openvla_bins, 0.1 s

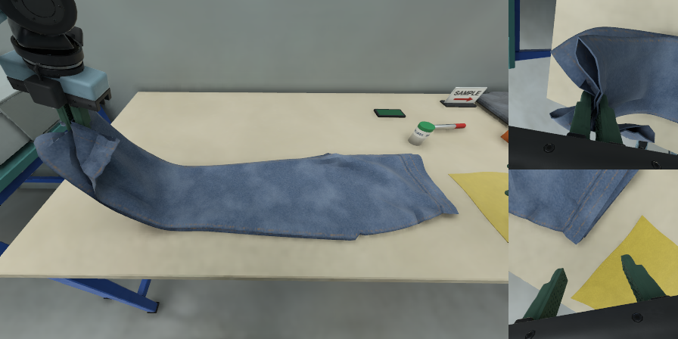R 538 18 406, 1 53 85, 59 -68 42, 70. L -330 -77 375, -34 62 70, 94 24 25, 8. Base. Head 0 48. Camera 460, 0 -67 -74

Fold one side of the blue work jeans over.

128 128 128 128 128 128 162 128 128 128 128 128 128 12 128 121 128 128 128
